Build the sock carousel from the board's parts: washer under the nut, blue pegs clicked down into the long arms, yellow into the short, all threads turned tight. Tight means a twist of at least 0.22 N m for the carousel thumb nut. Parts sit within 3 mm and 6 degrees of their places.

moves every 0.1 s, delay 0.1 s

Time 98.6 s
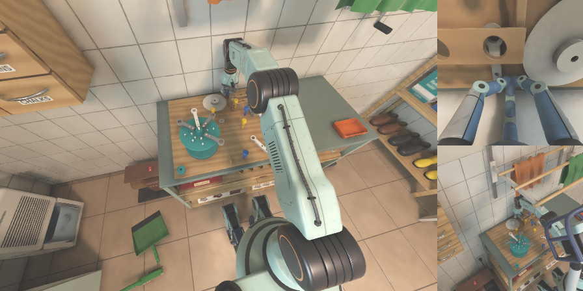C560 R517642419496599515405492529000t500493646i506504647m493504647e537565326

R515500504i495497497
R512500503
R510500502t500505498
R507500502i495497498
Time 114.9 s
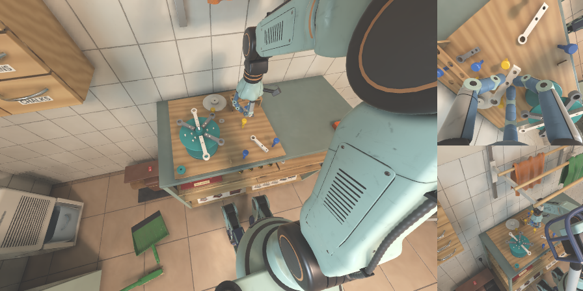C560 R524610353501600501434502425014t500482647i510508644m489508644e545512277

R449481478499473501500
R447484477499472501500
R446488477499471501500i496496498
R445490477499471501500
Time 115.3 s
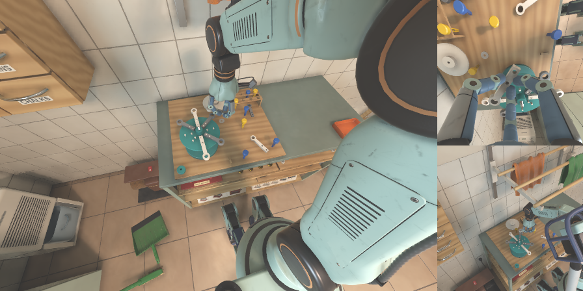C560 R501603343500600501471501404014t500482647i510508645m489508645e542511273

R444492476499471501500
R444495476499471501500
R446501477500472501500
R459519482500478501500
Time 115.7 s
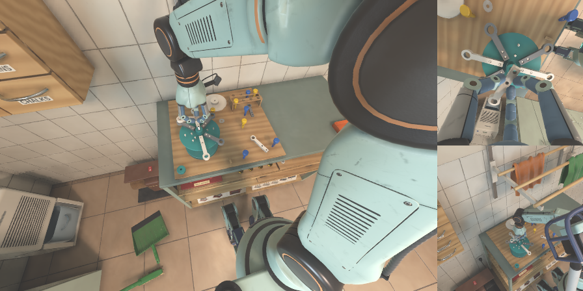C560 R477600333500600501514501401014t500482647i510508645m489508645e535512274

R473534488499486501500
R487533495499493501500
R496523499
R500513500
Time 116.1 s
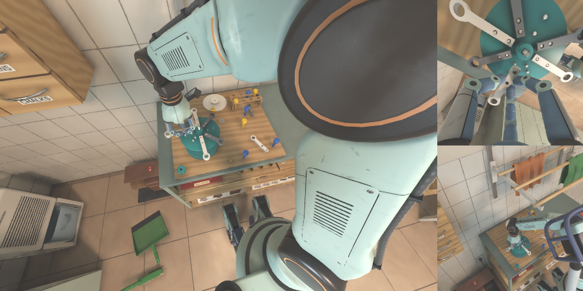C560 R470613329500600500528500404014t500482647i510508645m489508645e530515277

hold
hold
hold
R502500500502499501500
R503501499504498502500i497495498m503497498
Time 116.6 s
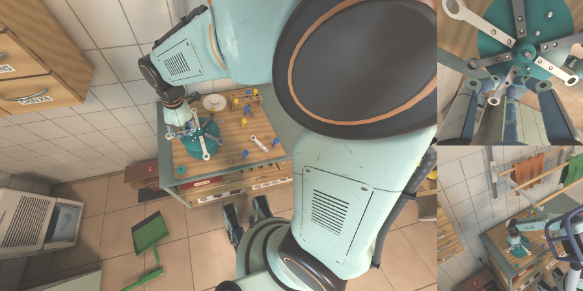C560 R470614329499600501528501404014t500482647i510508645m489508645e530515277

R502501499
R500502500
R500504501
R500505500
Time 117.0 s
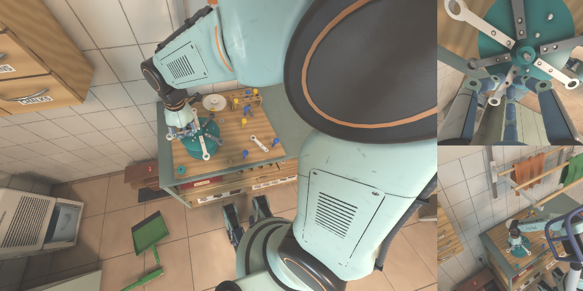C560 R471615329497600504529504405014t500482647i510508645m489508645e531515276

R500505500
R500504500
R500503500
hold
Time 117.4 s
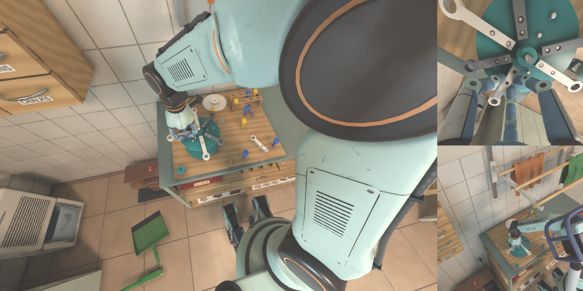C560 R471617329498600504529504405014t500482647i510508645m489508645e530515277

hold
hold
R500501500t500503499i498498499m501498499
R500502500t500499500i499500500m501500500
Rt500498500i502501500m498501500
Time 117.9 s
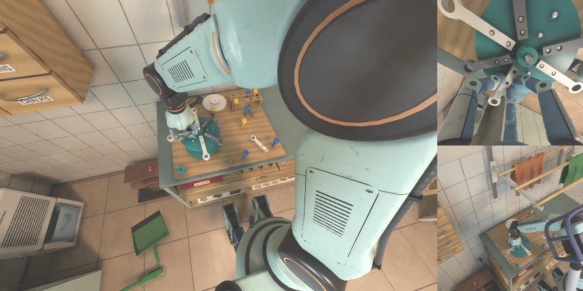C560 R471617329498600504529504405015t500481647i510509645m489509645e530515277

R500500500t500496500i504502500m496502500
R500499500t500493499i510504500m492504500
R500497500t500495500i510503501m492503501
R500492500m494502501
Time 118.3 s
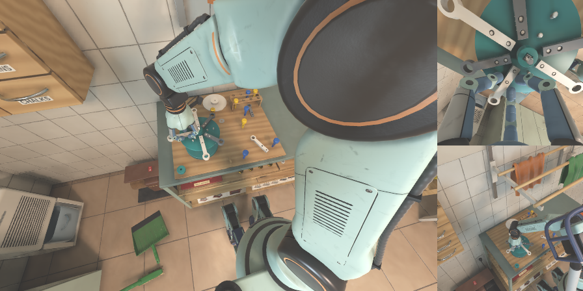C560 R471617329498600504529504405029t500475646i518512646m483512645e530515277

R500487500m496501501
R501482500500501500500
R506480501500504500500
R525481505499515500500
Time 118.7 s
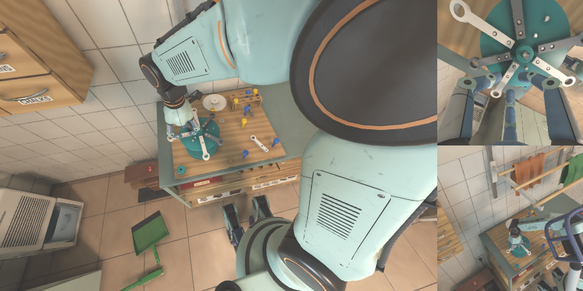C560 R472610329498600504527504404033t500474647i521512646m479513646e533513275

R545483509499527501500
R557489510499534501500
R561495511499537500500
R561504511499537499500
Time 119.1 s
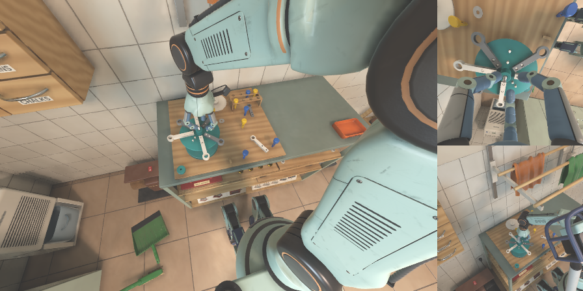C560 R494605334497600503480503402034t500474647i521512646m479513646e543509268

R561513511499537499500
R557525510499535499500
R553535510499532499500
R549540509499529499500
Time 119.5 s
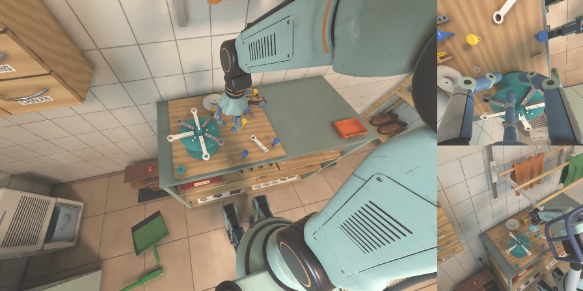C560 R519615338498600502433501426034t500474647i521512646m479513646e547508268

R548542508499529499500
R545541508500527499500
R540538507500524499500
R528531505500517499500
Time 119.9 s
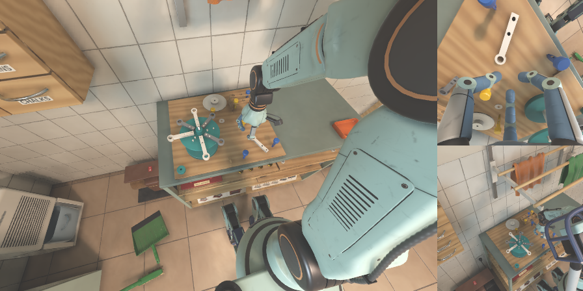C560 R539632342499600501409499459034t500474647i521512646m479513646e548512277

R516522503501510499500
R506511501
R502504500500501499500
hold
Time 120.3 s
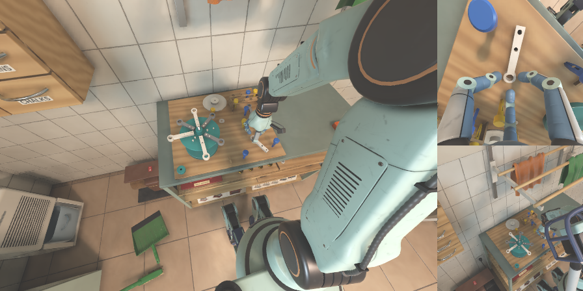C560 R543638342500600502406500467034t500474647i521512646m479513646e548514282

hold
R500505499
R501510499
R501511500
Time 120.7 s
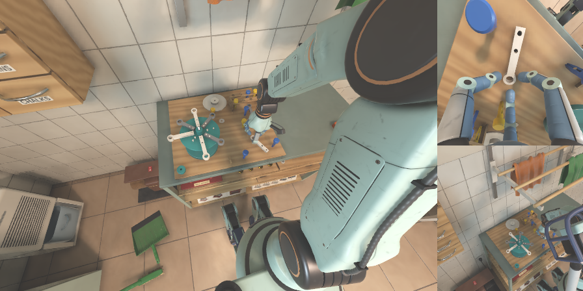C560 R543640342500600501406501467034t500474647i521512646m479513646e548515283

R500510500
R500506499
hold
R500501500
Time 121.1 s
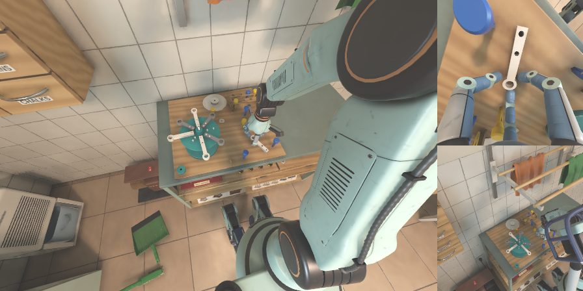C560 R543643342500600502406501467033t500475647i521512646m479513646e548515285

hold
Rt500505500i497498501m503498501
hold
Rt500506500i496497500m504497500
Rt500506500i495497500m505497500
Rt500505500i494497500m505497500
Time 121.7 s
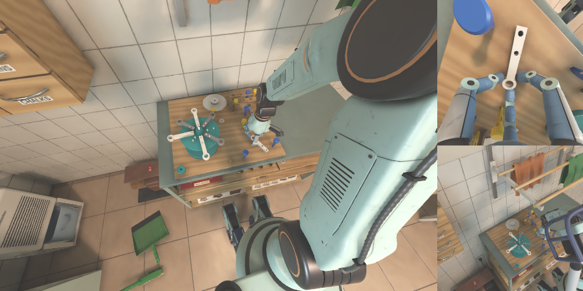C560 R543643342500600501406500467027t500480647i520511647m482511647e548515285

Rt500501500m501500500
Ri493496499
Ri493496499
Ri493495498m500499499
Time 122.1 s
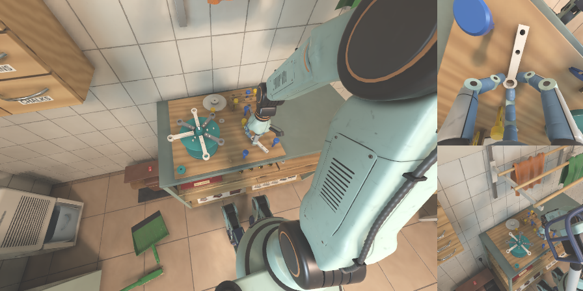C560 R543643342500600501406500467024t500481647i518511648m483511647e548515285

Ri492495498
hold
hold
Rt500504499i495497498m503498499
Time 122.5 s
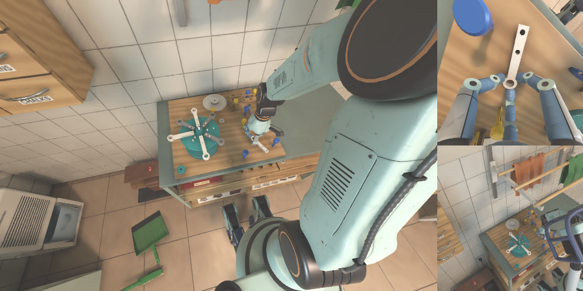C560 R543643342500600501406500467023t500481647i516510648m482511647e548515285

Rt500507497i491494495m508495496
Rt500511495i486492492m513493494
Rt500511495i485491492m513492493
R500501501
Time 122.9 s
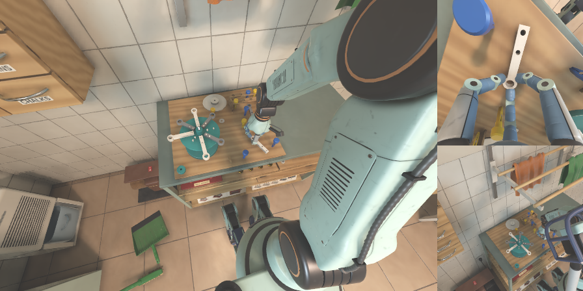C560 R543643342500600501406500467020t500483647i515509647m484510646e548515285

R500499501m512492494
R500496501
R500489501
R498481500500503500500
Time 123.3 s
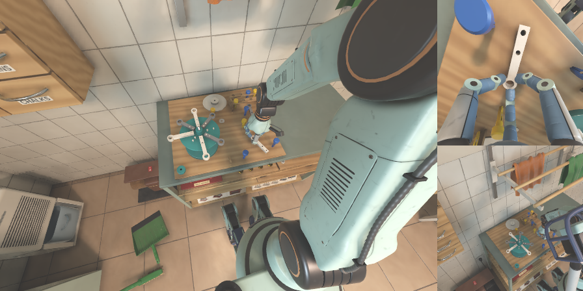C560 R543642342500600501406501467020t500483647i515509647m484510646e548515283

R490471500500518500500
R481463501500533501500
R475463500500541501500
R473467500500545500500
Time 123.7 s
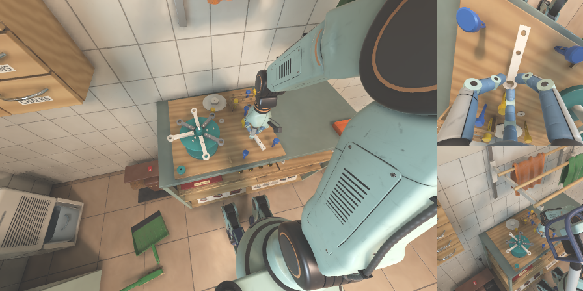C560 R538628342500600502400500501020t500483647i515509647m484510646e548510274

R472470501499547500500
R472470501499547501500
R473471500500546501500
R473470500500548501500
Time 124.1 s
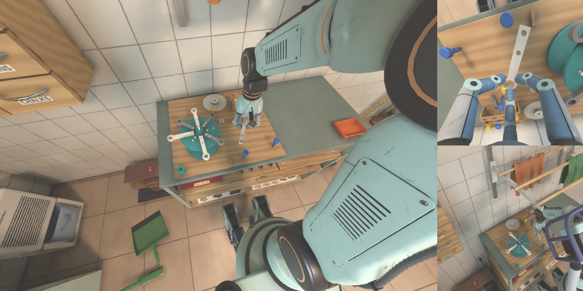C560 R526614342500600502424499565020t500483647i515509647m484510646e547509269

R473472501500547501500
R474477501500545501500
R477496500500540501500
R483518500500531501500i487492494
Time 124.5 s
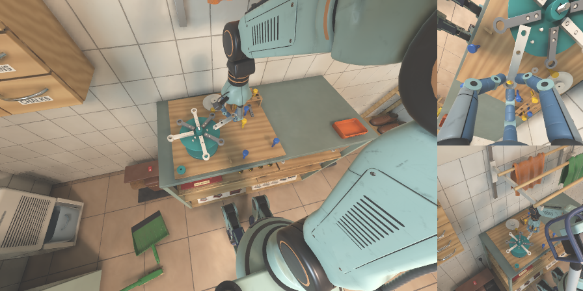C560 R514603342500600502484498599020t500483647i515509647m484510646e546509269

R491526500499517501500
R497523500
R500514500
hold
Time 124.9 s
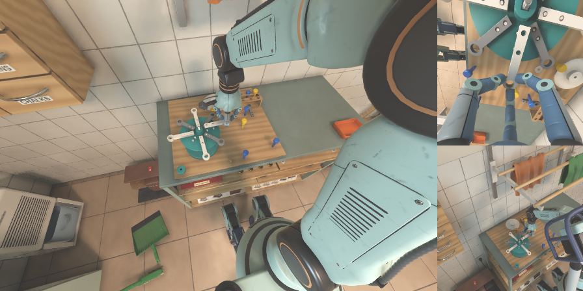C560 R510613342500600501505499600020t500483647i515509647m484510646e544511273

hold
hold
R501501500500498502500
R502502499499497503500
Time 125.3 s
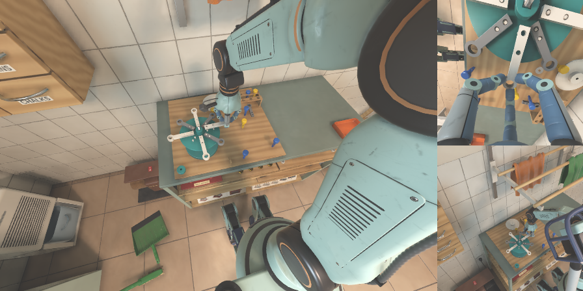C560 R510614342499600501505499600020t500483647i515509647m484510646e544511273

R501503499
R500503500499499500500
R500504500
R500504500
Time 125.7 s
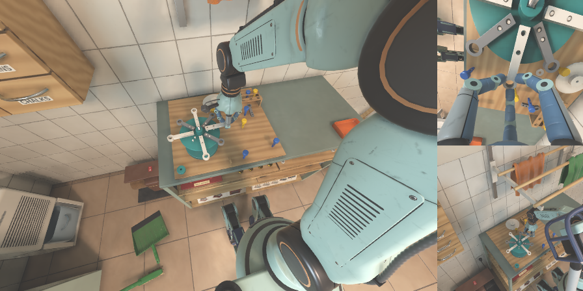C560 R511615342497600499502501600020t500483647i515509647m484510646e544511274

R500505500
R500505500
hold
hold
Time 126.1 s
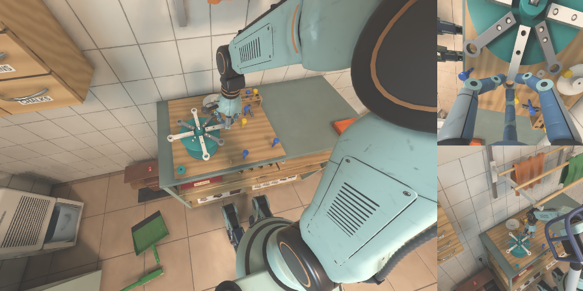C560 R511617342497600499502501600020t500483647i515509647m484510646e543511274

R500500500
hold
R500499500
R500494500
R500490500
R500493500
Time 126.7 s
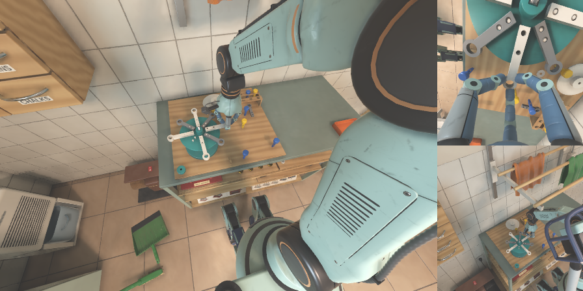C560 R511615342497600499502501600020t500483647i515509647m484510646e544511274

hold
hold
R500500501497500498500
R500501501495501497500
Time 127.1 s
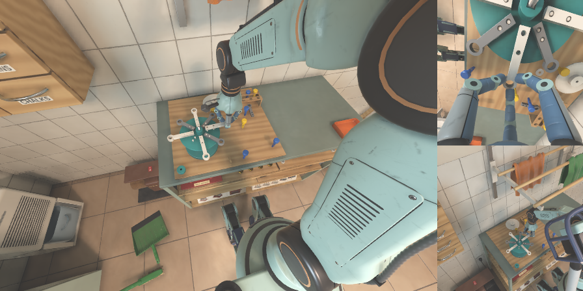C560 R511614342498600499502501600020t500483647i515509647m484510646e543511274

R500503501
R500503501499500499500
R501504500
R501504500
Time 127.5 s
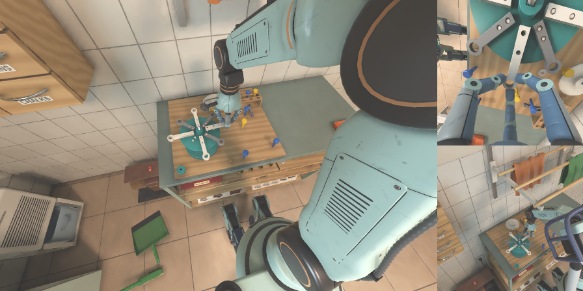C560 R511615342500600495503505600020t500483647i515509647m484510646e542512277

R501503500
R500502500
R499502500
Rt499510495i488491493m513493493
